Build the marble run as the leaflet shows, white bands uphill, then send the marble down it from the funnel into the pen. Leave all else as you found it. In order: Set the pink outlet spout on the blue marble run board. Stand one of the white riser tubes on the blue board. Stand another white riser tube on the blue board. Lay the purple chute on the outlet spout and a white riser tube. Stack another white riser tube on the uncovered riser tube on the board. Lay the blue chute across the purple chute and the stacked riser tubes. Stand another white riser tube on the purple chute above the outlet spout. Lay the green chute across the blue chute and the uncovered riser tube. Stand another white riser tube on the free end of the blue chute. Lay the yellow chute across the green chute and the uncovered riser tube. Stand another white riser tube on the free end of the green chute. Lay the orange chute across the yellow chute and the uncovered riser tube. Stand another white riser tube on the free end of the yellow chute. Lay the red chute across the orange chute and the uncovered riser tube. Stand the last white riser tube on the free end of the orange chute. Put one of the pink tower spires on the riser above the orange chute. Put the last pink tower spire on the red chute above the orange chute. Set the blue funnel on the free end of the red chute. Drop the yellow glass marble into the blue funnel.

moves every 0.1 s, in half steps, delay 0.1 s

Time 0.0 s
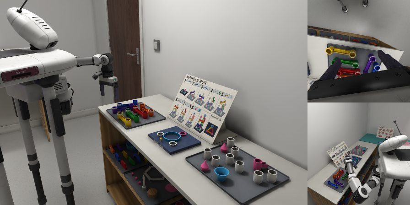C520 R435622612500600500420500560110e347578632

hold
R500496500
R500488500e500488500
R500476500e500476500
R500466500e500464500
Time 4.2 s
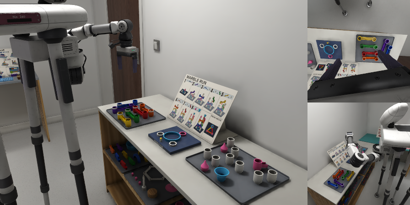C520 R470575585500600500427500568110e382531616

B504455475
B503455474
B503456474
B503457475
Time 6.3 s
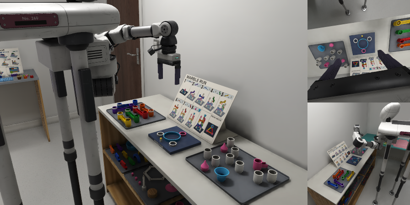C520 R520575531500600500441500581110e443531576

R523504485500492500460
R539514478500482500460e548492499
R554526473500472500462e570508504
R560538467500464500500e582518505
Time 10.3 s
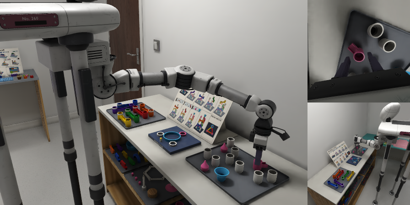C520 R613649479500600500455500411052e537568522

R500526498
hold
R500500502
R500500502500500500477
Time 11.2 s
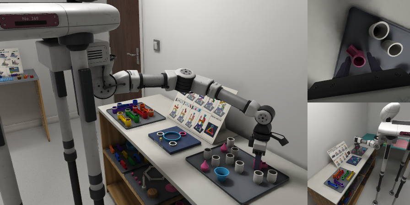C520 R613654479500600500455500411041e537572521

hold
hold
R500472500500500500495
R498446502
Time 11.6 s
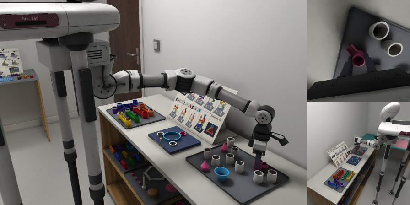C520 R613653479500600500455500411033e537571522

R489432511500506500500
R479440523500514500500
R470454532500524500500
R468470534500534500500
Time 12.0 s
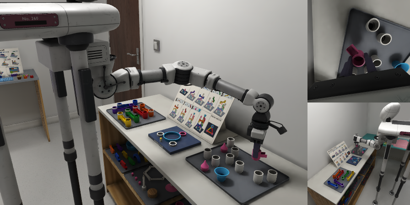C520 R610641482501600500449500414033e535565527

R466480534500540500500
R466486534500540502500
R466488536500540502500
R464492538500540500500
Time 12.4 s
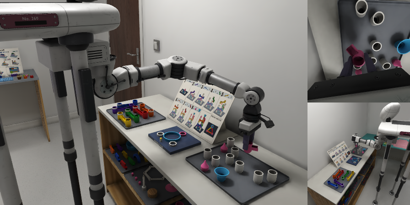C520 R603637489501600500428500431033e530560537

R464496538500538500500
R464496538500538500500
R464498538500540500500
R464498538500540500500
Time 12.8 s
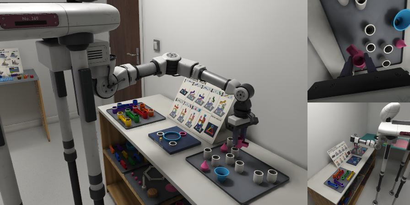C520 R596636497501600500411501454033e524558547

R464500538500538502500
R464502538500538502500
R464504536500540500500
R464502536500540500500
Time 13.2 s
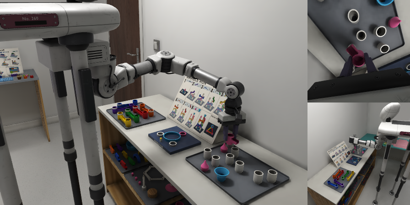C520 R588636505501600500402501481033e517557555

R464502538500540500500
R464502538500538500500
R464504536500538500500
R464502536502540502500
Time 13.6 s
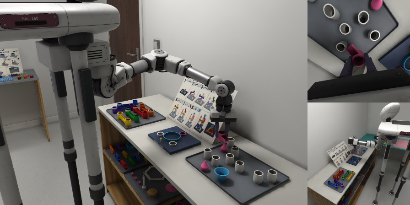C520 R581637512501600500400501509033e509557562

R464504538500540502500
R464504538500540500500
R462504538500538500500
R462502536500538500500
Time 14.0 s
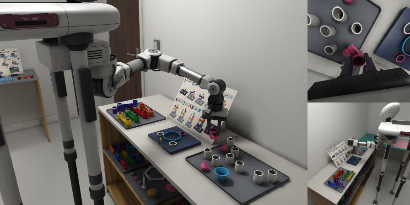C520 R573638520501600500407501537033e501556568

R464502538500540500500
R466502538500540500500
R464504538500540502500
R464504538502538502500
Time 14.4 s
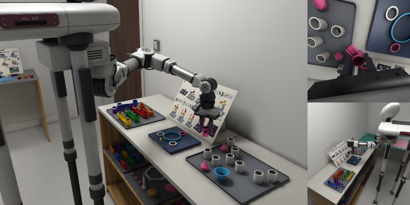C520 R566638528501600500421501561033e492556573

R464504538502538500500
R464502538500540500500
R462504536500540500500
R464504536500540500500
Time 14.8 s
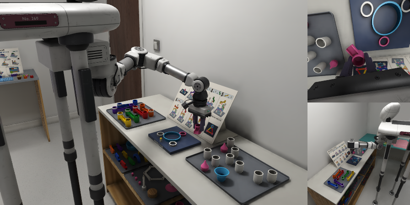C520 R558639536500600500442500581033e483555577

R464506536500540500500
R464506538500538500500
R464506538500538500500
R466506538500540500500
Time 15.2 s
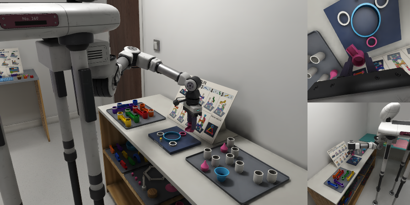C520 R550640543501600500466500594033e473555580

R466508536500540500500
R466510534500536500500
R472512528500528500500
R479512521500520500500
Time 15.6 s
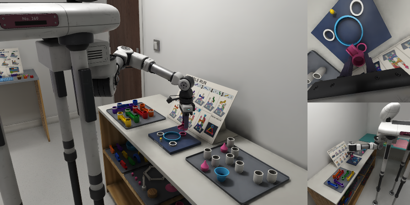C520 R543642550501600500493500600033e464555582

R489508509
R496504504500504500500
R500500500
hold
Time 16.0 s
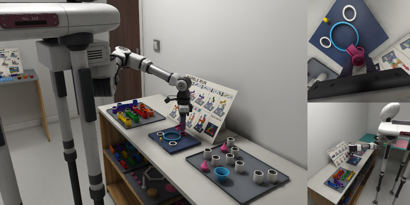C520 R541643552501600500500500600033e461555582

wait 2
R502508500
R502514502
R502518502500500502500
R502518502502498502500
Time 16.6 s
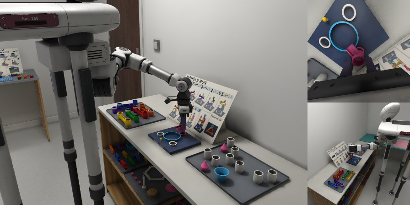C520 R541645552501600500499500600033e461556582

R502518500
R500518500
R500516500
R500516500
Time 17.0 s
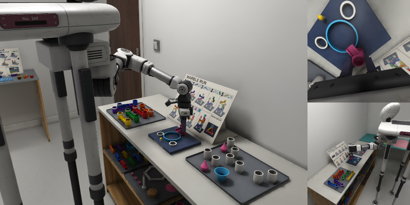C520 R542648553500600501499499600033e463558582

R500510500
hold
hold
R500500500500500500519
hold
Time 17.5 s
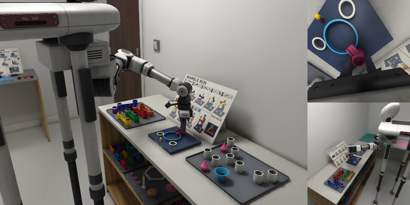C520 R542650553500600501499499600033e463559582

hold
hold
hold
hold
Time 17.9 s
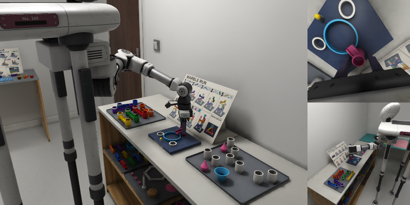C520 R542650553500600501499499600052e463559582

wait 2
R500474500
R502448496
R507434482500502500500
R516442465
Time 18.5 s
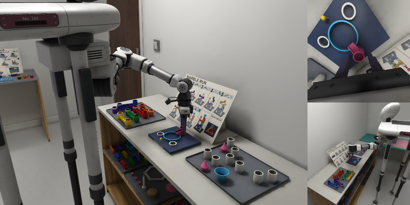C520 R542644552500600501499499600052e462556582

R530460436500504500500
R539478412500506500500
R546494399500508500500
R548506397500508500500
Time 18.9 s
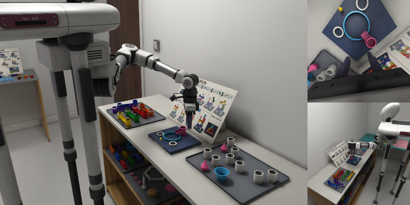C520 R548636538500600501502499600052e471551580

R546514397498508500500
R546516397498508500500
R546520399500508500500
R544522402500508498500
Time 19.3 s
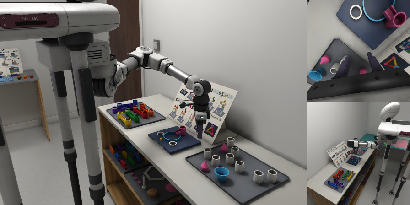C520 R558639516500600500508500600052e490554574

R533524424500506498500
R523524447
R512516473500502500500
hold
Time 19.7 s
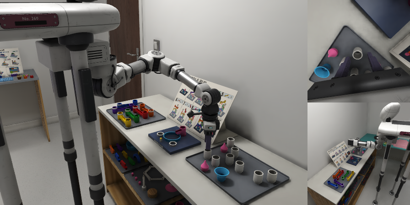C520 R565644502500600501511499599052e505558566

hold
hold
hold
R500522500
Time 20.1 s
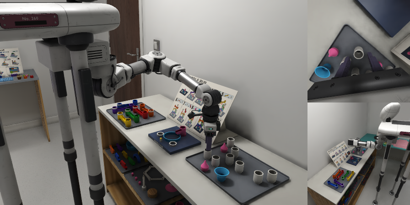C520 R565644502500600501512499599052e506559565

R500542500
R500552500
R502546500
R500528500
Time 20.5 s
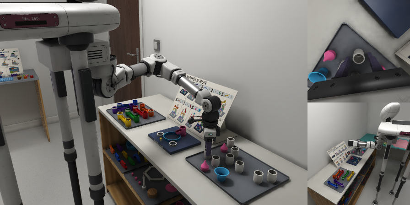C520 R565652502500600501512499599052e507563564

R500510500
hold
R500500500498500500478
hold
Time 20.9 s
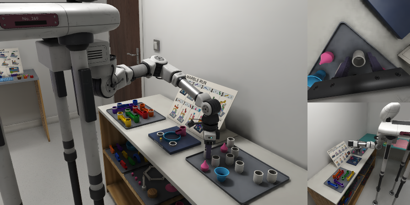C520 R565654502500600501512499599052e507565564

R500500500500500500500
hold
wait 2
R498500500500500500494
hold
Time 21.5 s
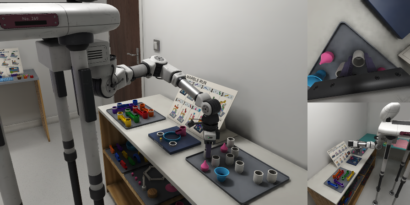C520 R565654502500600500512500599033e507565564

hold
hold
R500480502
R498460504
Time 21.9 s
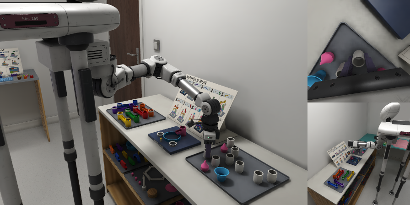C520 R565654502500600500512500599033e507565564

R485456515500498500500e475480519
R468466530500496500500
R447474551500492500500
R434478564500490500500
